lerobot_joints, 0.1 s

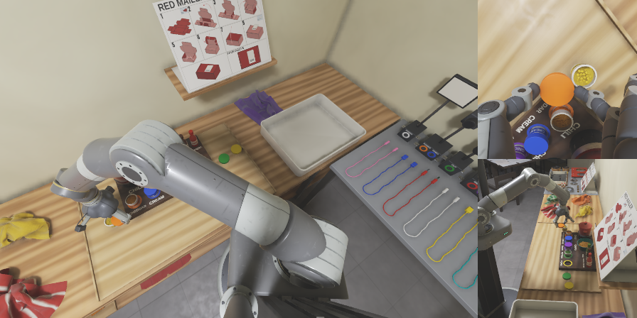R joints -66 60 17 73 -25 56 -8, 189 663 112, -11 4 -99, 27 96 0, 55, tips 0 -40 176, 30 114 166, 0 38 178, -30 114 166. Torso joints 869. Base. Camera 7 159 922, 51 2 -86, 4 -100 0
{"j1.pos": -66.3, "j2.pos": 60.4, "j3.pos": 16.6, "j4.pos": 72.6, "j5.pos": -25.0, "j6.pos": 56.3, "j7.pos": -8.0, "grip.pos": 36, "thumb_x.pos": 0.0, "thumb_y.pos": -40.3, "thumb_z.pos": 175.5, "index_x.pos": 30.3, "index_y.pos": 114.1, "index_z.pos": 165.8, "middle_x.pos": 0.0, "middle_y.pos": 37.6, "middle_z.pos": 177.8, "ring_x.pos": -30.3, "ring_y.pos": 114.2, "ring_z.pos": 165.8, "t1.pos": 869.5, "forward.pos": 0.0, "left.pos": 0.0, "turn_left.pos": 0.0}

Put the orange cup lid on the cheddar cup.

{"j1.pos": -62.3, "j2.pos": 61.9, "j3.pos": 18.1, "j4.pos": 68.5, "j5.pos": -28.1, "j6.pos": 61.5, "j7.pos": -20.6, "grip.pos": 26, "thumb_x.pos": 0.0, "thumb_y.pos": -38.2, "thumb_z.pos": 175.1, "index_x.pos": 30.3, "index_y.pos": 119.4, "index_z.pos": 160.7, "middle_x.pos": 0.0, "middle_y.pos": 34.3, "middle_z.pos": 177.1, "ring_x.pos": -30.3, "ring_y.pos": 119.1, "ring_z.pos": 161.6, "t1.pos": 869.4, "forward.pos": -0.1, "left.pos": 0.0, "turn_left.pos": 0.0}
